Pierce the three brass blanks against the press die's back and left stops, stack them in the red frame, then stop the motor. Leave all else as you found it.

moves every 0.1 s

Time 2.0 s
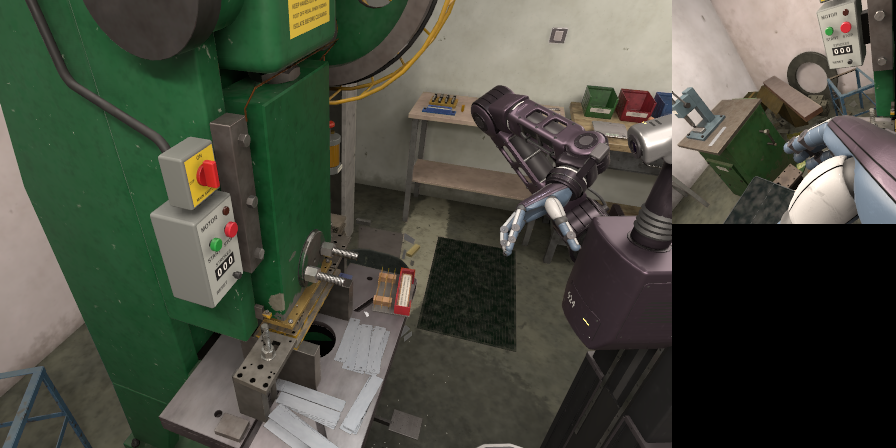C535 R581610388492552415404518520080t513490603i518589604m503590605r489590602l476588586e588589484

R500500499
hold
Ri501500500r500491501l500498501
R501500498m501500500r500464495l502480506
Ri502500500m502500500r502446473l505455497
Rr502457456l506448473
Rr502480463l503468461
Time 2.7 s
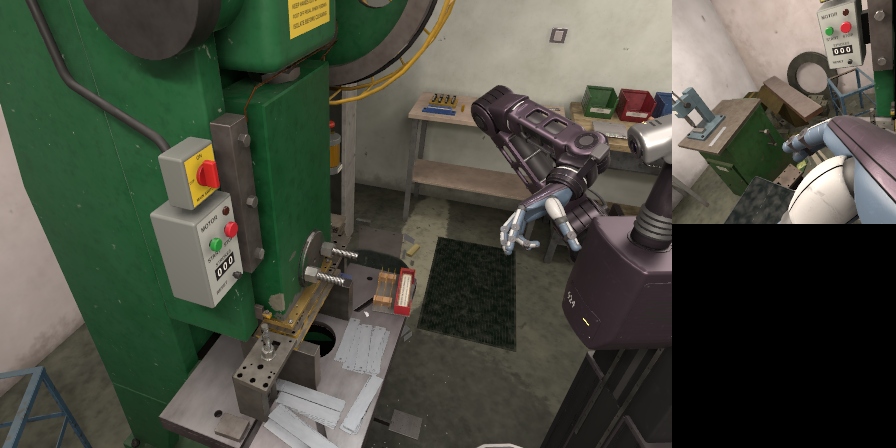C535 R581610388492552415404518520080t513490603i520589604m505590605r491536578l481543583e588589484

Rl502489470
Rl500500486
Rt500501500i500499500m500499500r500500495l501500495
R502500497499500497500t500512501i500485501m500488500e502498501
R505501493497500492500e506495501
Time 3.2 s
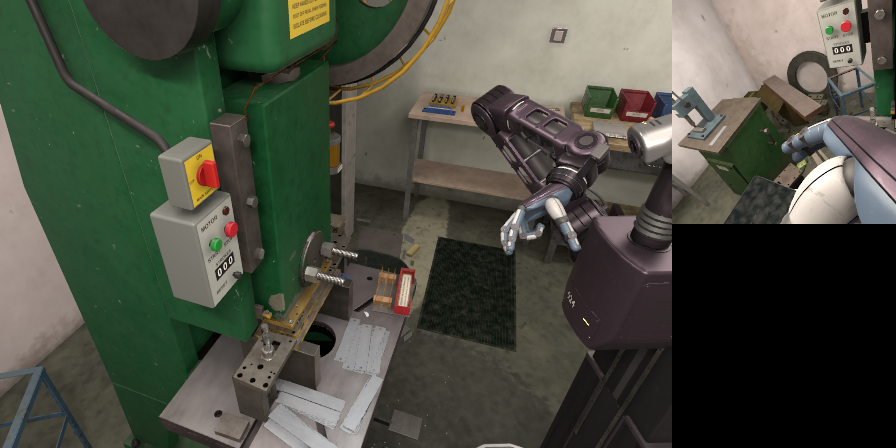C535 R581610388493552415404520520080t513493604i520584605m505587605r491533556l482532551e589588484

R510501489495499485500t500514501i500487500m500488500e504496499
R515501486492499480500t500512500i500489500m500488500
R517499484490500475500t500513500i500488500m500488500
R518497482489501472500t500513500i500488500m500488500
R519494481489501470500t500511500i500488500m500488500
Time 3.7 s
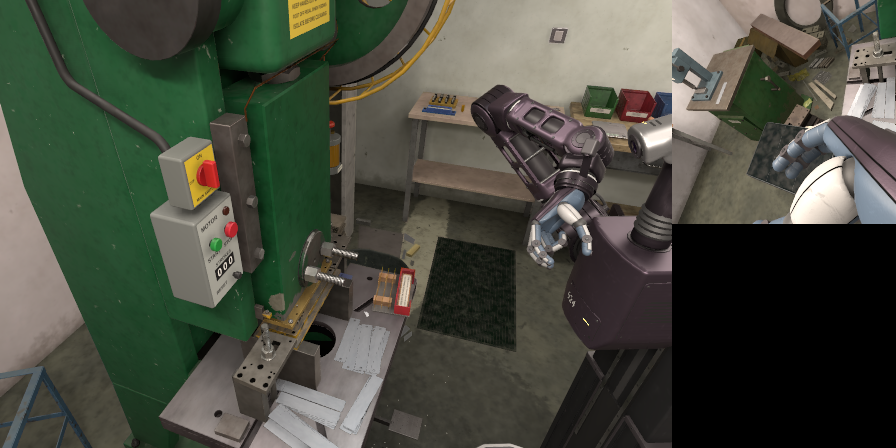C535 R589610381510537408419557514039t513513605i520563605m505566605r491533555l482532550e587588481

R519491482489502470500t500510500i500488500m500488500
R517489483489503470500t500510500i500494500m500488500e493502493
R516486483489503470500t500510500i500494500m500494500e494501493
R514483483489504470500t500504500m500494500
R512481483489504470500t500502500i500498500m500499500
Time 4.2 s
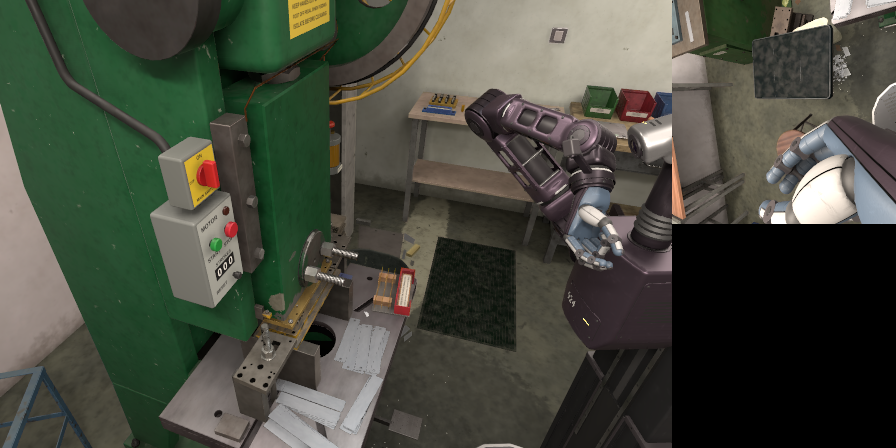C535 R598602372517508402464593501012t513527605i520551606m505552606r491533555l482532550e582588476

R510479484489505470500t501507497i499495498m500494498l500500499
R507478485489505471500t500502499i500498499m500499499l500501500
R506476485489506471500t500501500i501500500
R503475486490506471500i501502501m500501501
R501474486490506470500
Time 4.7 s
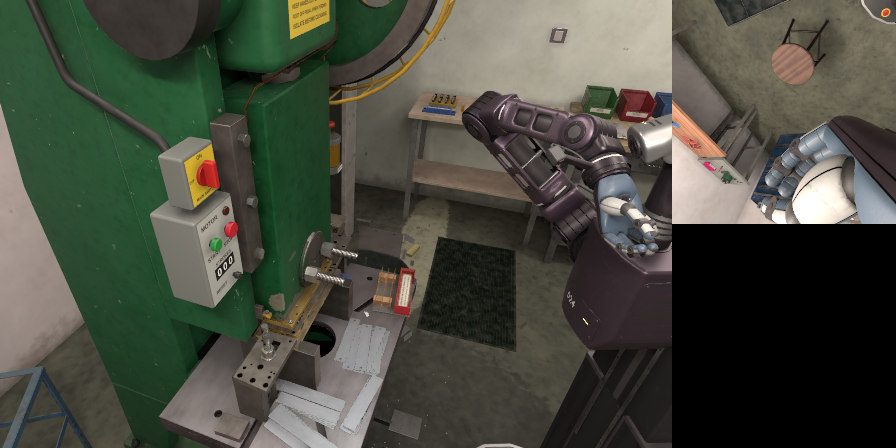C535 R601588364503481402517597482007t513529604i520549605m505550605r491533555l482533550e580588472

R498473487489506471500
R495473487489507471500
R493473488489507470500l500499500
R491473490489507471500
R488472491489507471500
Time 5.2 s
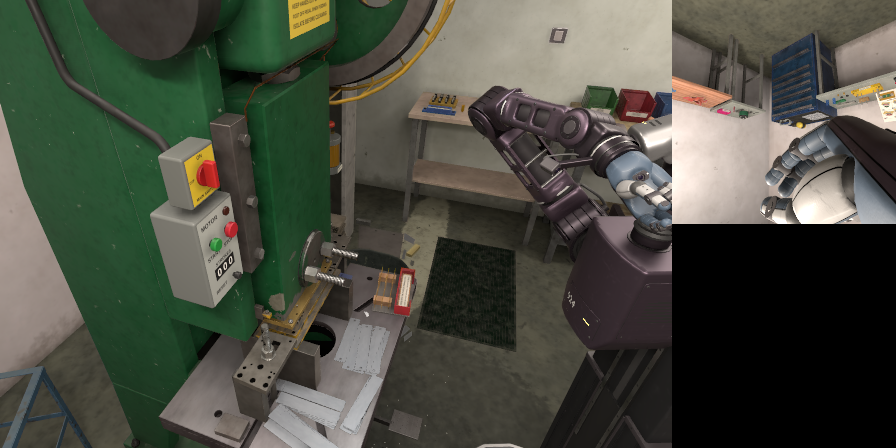C535 R597573359476467409561568460008t513529604i520550605m505549605r491533555l482533550e583584471

R486473492489507471500
R484474493489507471500
R481475494489507471500
R480476495488507471500
R477476497487508471500
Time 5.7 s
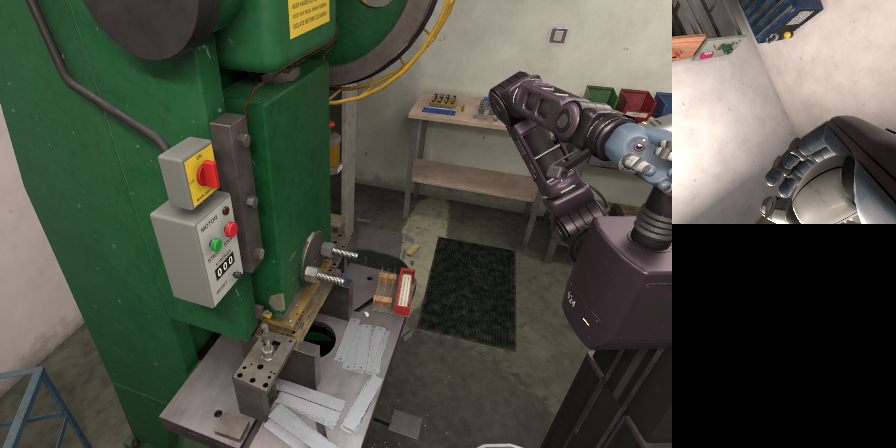C535 R587559356447471421579518441008t513529604i520550605m505549605r491533555l482532550e593577470

R476478498488508472500
R475480500487508472500
R474482501487508472500
R472484502486508473500
R471486504486509473500
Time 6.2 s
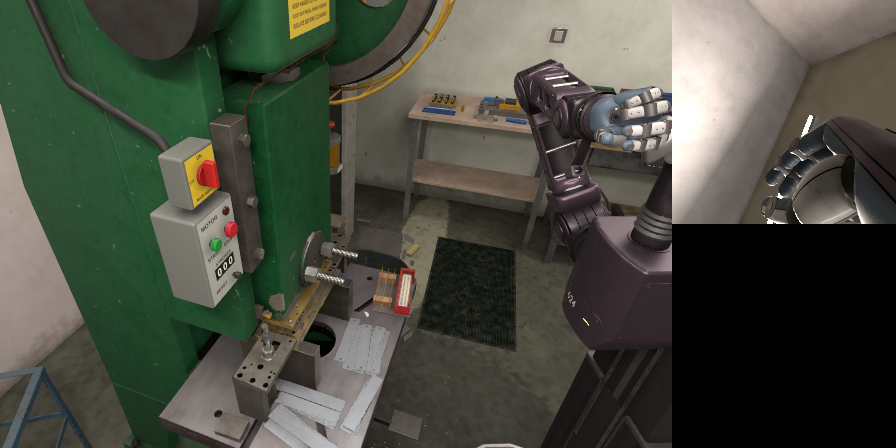C535 R572549358425487435564463433008t513529604i520550605m505549605r491533555l482532550e602570467

R471489505486509473500
R472490507485509473500e509494492
R471493508484509473500e502497493
R471495510484509474500e497500494
R471497511484510475500e492502495
